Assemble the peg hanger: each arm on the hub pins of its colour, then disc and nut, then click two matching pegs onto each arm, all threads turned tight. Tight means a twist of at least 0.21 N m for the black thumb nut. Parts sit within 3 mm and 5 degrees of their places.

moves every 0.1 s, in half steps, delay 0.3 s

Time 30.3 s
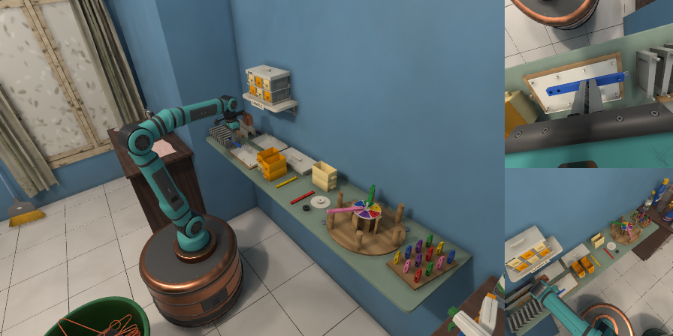C533 R449691615499600501449499586003

R575486352
R576486354
R581484355
R581484355
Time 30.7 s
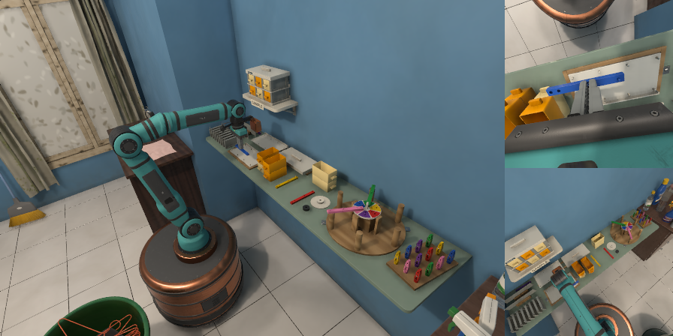C533 R461689589499600501449498586003

R582486356498498499500
R584486357
R587486360
R591486361
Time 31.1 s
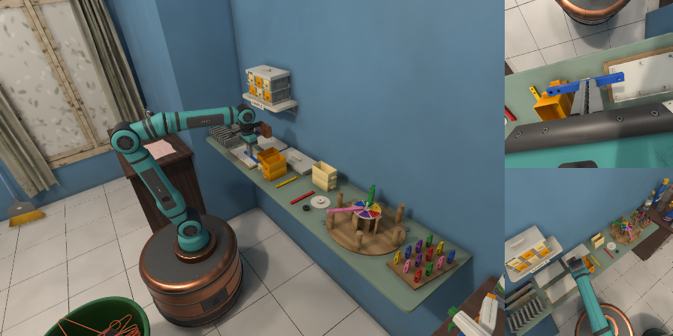C533 R475687564499600501449499586003

R595486363
R599488364
R604490368
R608490371
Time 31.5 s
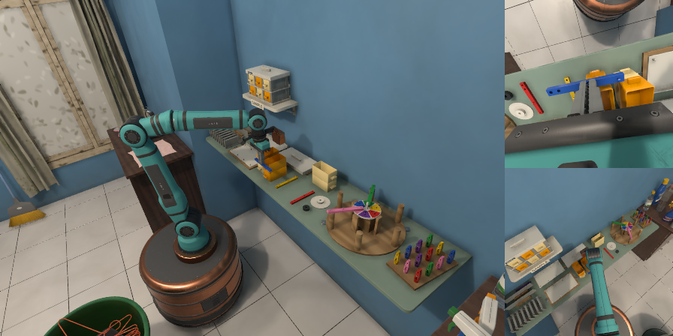C533 R490685539499600502448498585003

R612492377
R618492382
R624496390
R631498397
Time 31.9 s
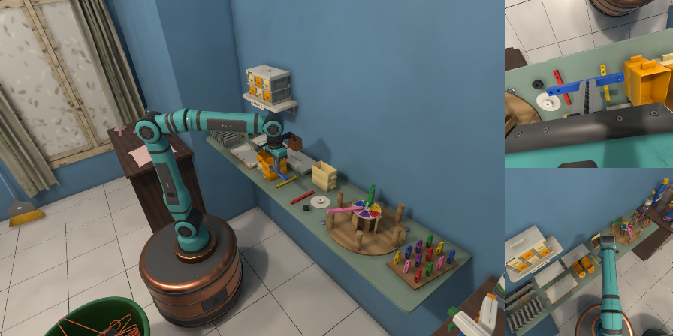C533 R508684517499600501448498585003

R638500408
R642502416
R647504423
R647506428
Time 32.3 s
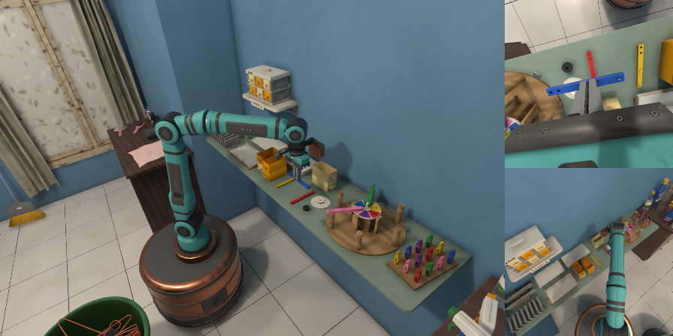C533 R529683498499600501448499585003

R643506430
R634508436
R604508447
R574506462
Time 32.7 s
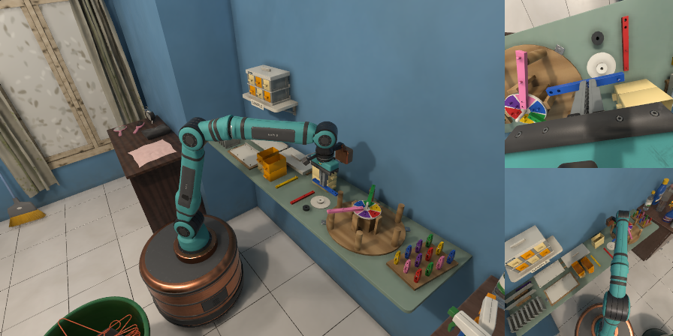C533 R555684484499600501448499585003

R542502477
R521500486
R508502493
hold
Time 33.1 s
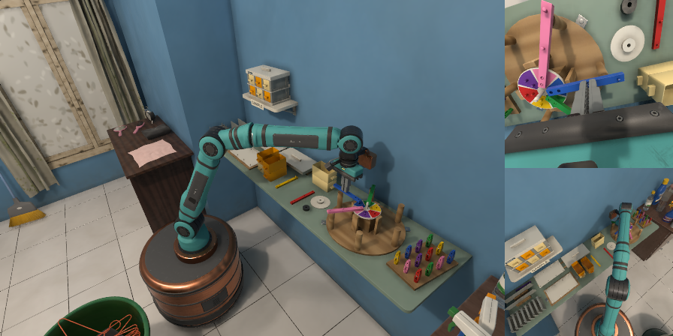C533 R573686475499600501448499585003

hold
hold
hold
hold
R499496504
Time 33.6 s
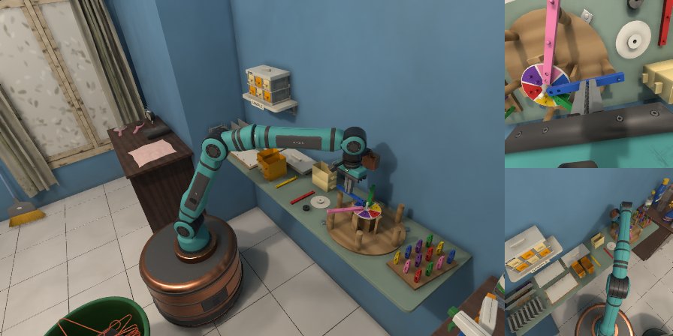C533 R575686473499600501448499585003

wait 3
R499500502
R499504502
R500510503498500499500
R500514503
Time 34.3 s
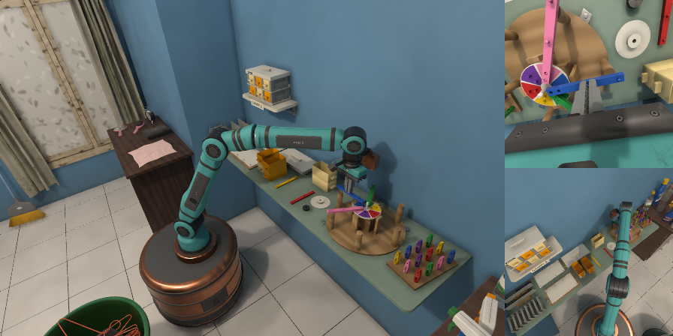C533 R575686474499600501448499585003

R499516502
R499516502
R497512500
R499508502
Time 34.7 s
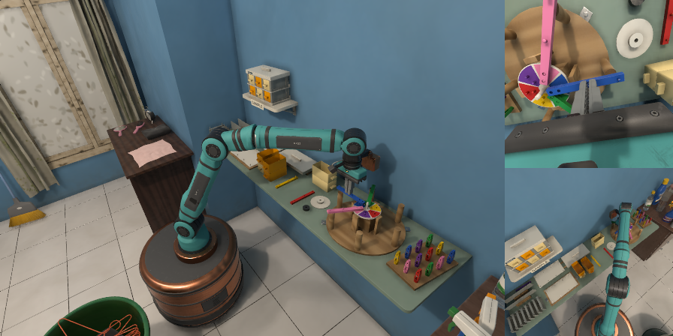C533 R575688474500600500448500585003

hold
hold
hold
R499498502500500500510
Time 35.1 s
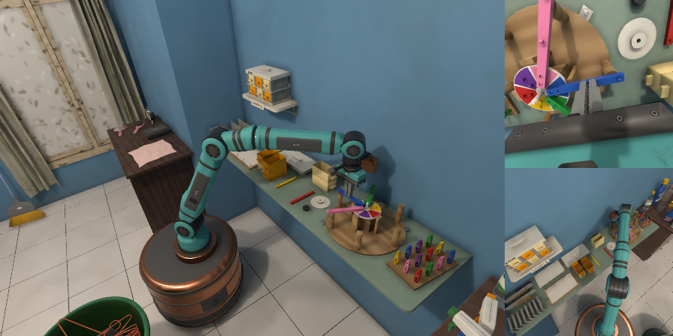C533 R575691474500600500448500585003

hold
hold
hold
hold
hold
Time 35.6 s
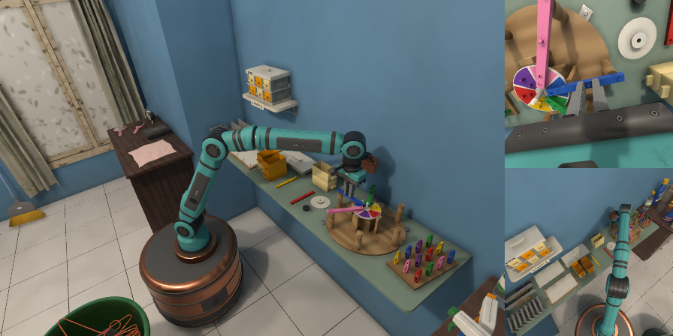C533 R575691474500600500448500585013

R497492500
R496484502
R496472502
R492460509
R470460540
R441464576
R415478612
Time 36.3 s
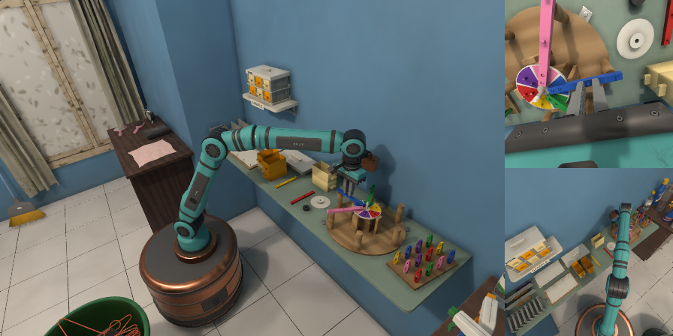C533 R575688474500600500448500585013

R406490627500504500500
R403500630502512501500
R402500632505520504500
R400498630506526502500
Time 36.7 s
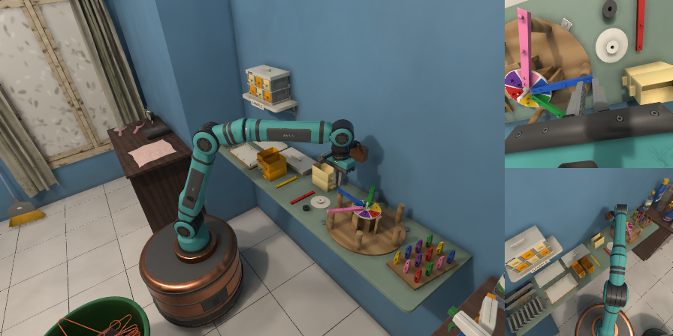C533 R565683487500600500448500585013

R399498632507530503500
R399496632507534503500
R401496633507536503500
R402494632509538502500
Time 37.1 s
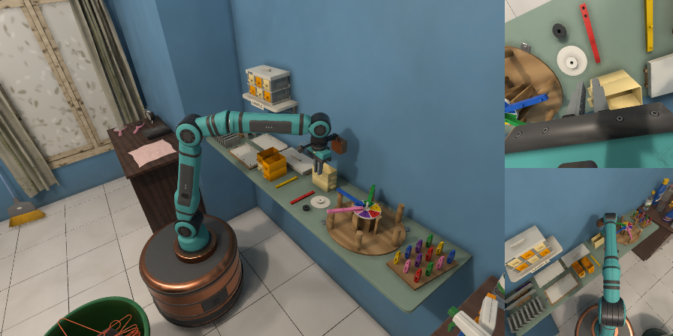C533 R548684510499600502459498591013

R402494632510542500500
R402494632512544502500
R404494636512546502500
R407496635512546502500
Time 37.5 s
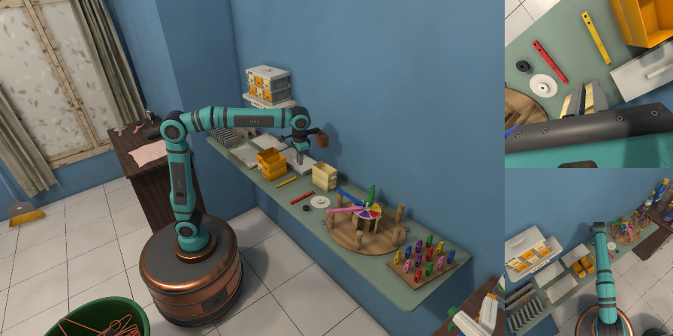C533 R531684534498600506480494598013

R407496635511546499500
R410500635512548497500
R410500638512548497500
R413502638512548497500
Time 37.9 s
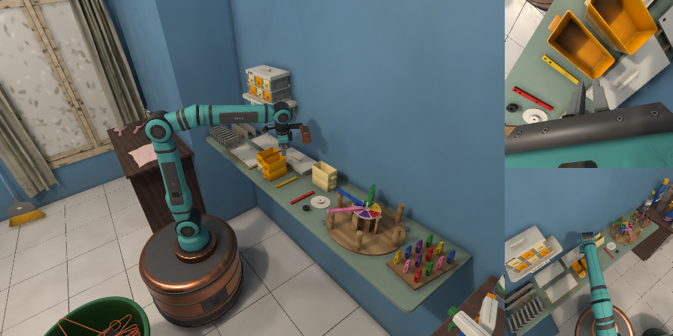C533 R514683557500599512507488599013

R414502639511548496500
R416504640511546496500
R416506640509546495497
R419508640509544495497
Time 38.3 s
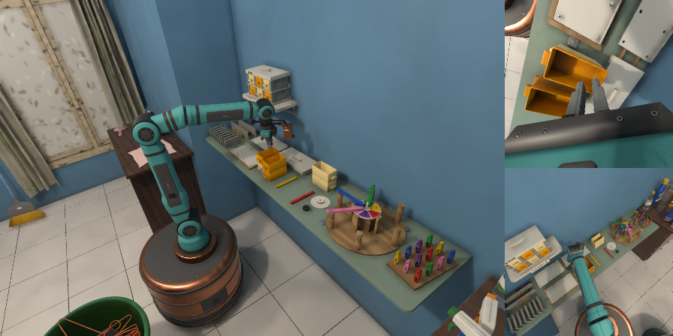C533 R499684581507598517535481592013

R420508641509542495500
R421508639509540495500
R422510642509538495500
R422512642507536495500
